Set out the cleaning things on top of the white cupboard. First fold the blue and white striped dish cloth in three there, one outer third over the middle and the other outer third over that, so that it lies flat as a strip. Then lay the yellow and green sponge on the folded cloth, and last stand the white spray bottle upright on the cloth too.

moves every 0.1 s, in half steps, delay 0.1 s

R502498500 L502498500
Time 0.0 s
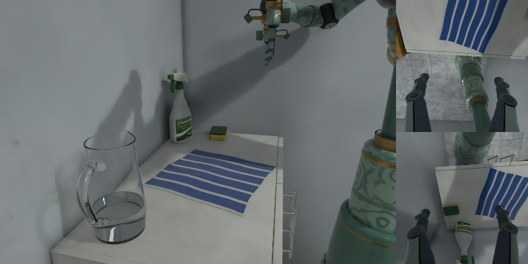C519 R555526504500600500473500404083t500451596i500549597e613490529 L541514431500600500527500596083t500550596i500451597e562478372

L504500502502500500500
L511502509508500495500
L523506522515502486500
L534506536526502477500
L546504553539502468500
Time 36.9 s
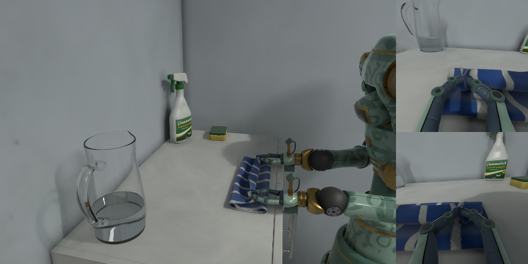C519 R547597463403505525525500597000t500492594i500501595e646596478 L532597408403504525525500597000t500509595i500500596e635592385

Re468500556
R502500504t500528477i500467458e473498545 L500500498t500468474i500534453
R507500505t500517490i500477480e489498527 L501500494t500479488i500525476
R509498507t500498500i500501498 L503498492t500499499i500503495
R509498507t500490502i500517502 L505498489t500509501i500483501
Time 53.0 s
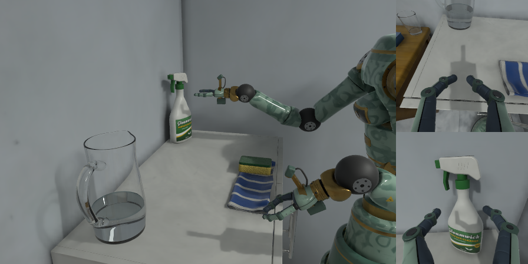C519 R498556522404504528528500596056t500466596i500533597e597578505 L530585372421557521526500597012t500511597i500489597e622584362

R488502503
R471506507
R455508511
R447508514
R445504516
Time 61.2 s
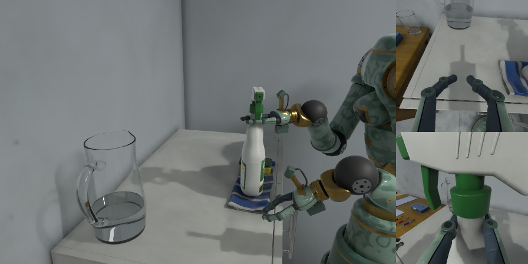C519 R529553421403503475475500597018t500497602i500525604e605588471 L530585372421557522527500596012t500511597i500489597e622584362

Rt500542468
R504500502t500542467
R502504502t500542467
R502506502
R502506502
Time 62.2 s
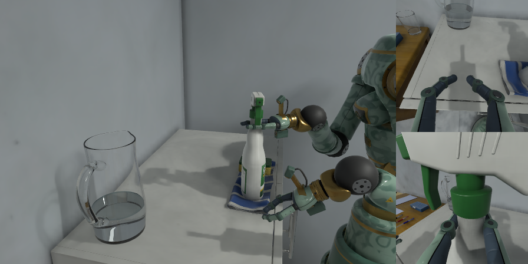C519 R529557421403503474474500597016t500499601i500526604e607589472 L530585372421557522527500596012t500511597i500489597e622584362

R502510502
R502512502
R502498502500500500500t500542466
hold
hold
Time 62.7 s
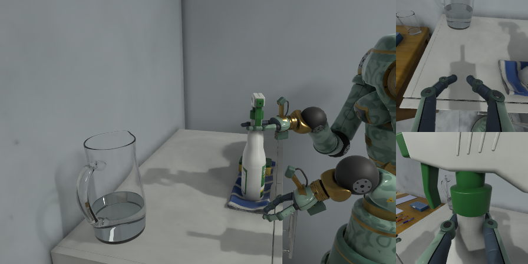C519 R529557421403503474474500597016t500498602i500526604e607589472 L530585372421557522527500596012t500511597i500489597e622584362

R502500502
hold
hold
Rt500523489i500483500
Rt500512495i500490500
Rt500494501i500503499
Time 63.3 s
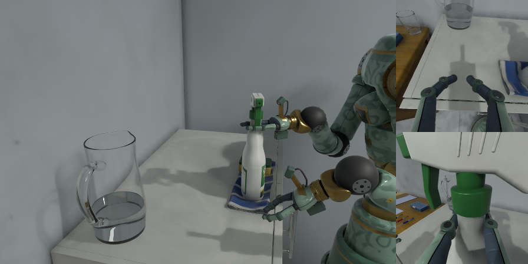C519 R529557421403503474474500597021t500498602i500530603e607589472 L530585372421557522527500596012t500511597i500489597e622584362

Rt500472501i500511496
Rt500457496i500515495
Rt500464495
R502498502500500500500t500478494i500512495
Rt500488495i500511495
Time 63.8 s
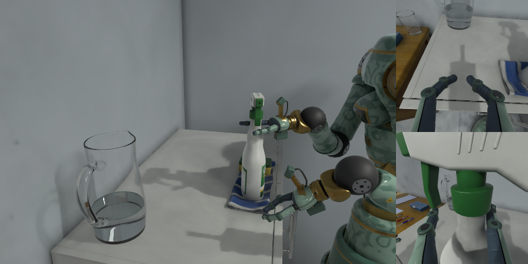C519 R529557421403503474474500597073t500458600i500542601e607589472 L530585372421557522527500596012t500511597i500489597e622584362

hold
hold
Rt500499500
Rt500501500
R506498501
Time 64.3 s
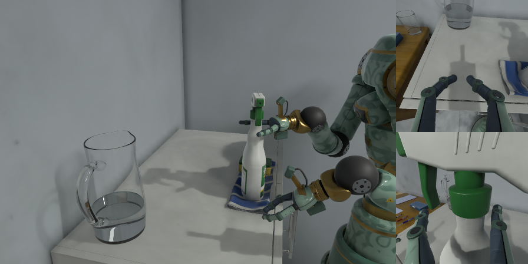C519 R528557421403503474474500597083t500449596i500548598e607589472 L530585372421557522527500596012t500511597i500489597e622584362

R519498504500500498500
R535498510
R552500514
R559500522
R555500540500504500500e538516530
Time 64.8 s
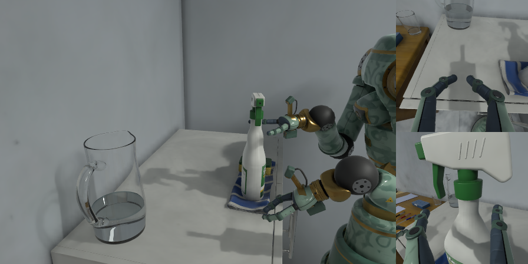C519 R536558423403504474474500597083t500451596i500548598e611591473 L530585372421557522527500596012t500511597i500489597e622584362

R543498562500508498500e531512543
R525498582502510496500e522508550
R512496593501512494500e516504555
R507496598501512494500e512500557
R504496594501512494500e510498557
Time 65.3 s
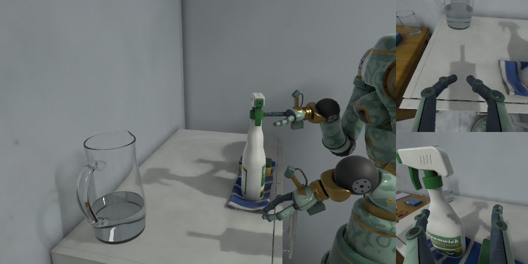C519 R544557443402508482482500598083t500451596i500548598e619594484 L530585372421557522527500596012t500511597i500489597e622584362

R505496578500510496500e509496549
R505496560500508498500e508494539
R504496534
hold
hold
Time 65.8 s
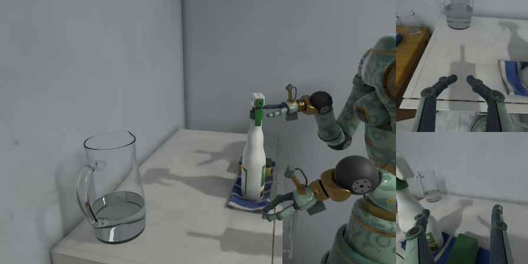C519 R544557458401511489489500599083t500451596i500548598e622593496 L530585372421557522527500596012t500511597i500489597e622584362

hold
hold
R502500502
hold
hold
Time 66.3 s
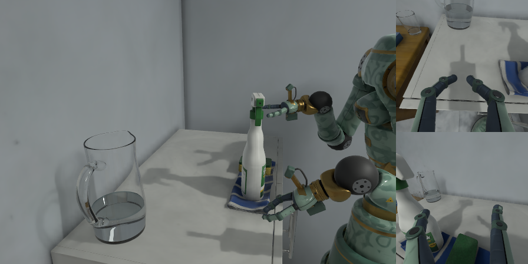C519 R544557458401511489489500599083t500451596i500548598e622593496 L530585372421557522527500596012t500511597i500489597e622584362

hold
hold
hold
hold
hold
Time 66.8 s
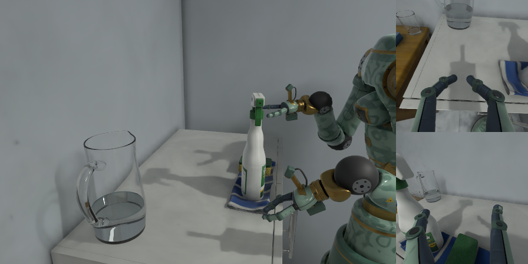C519 R544557458401511489489500599083t500451596i500548598e622593496 L530585372421557522527500596012t500511597i500489597e622584362

done
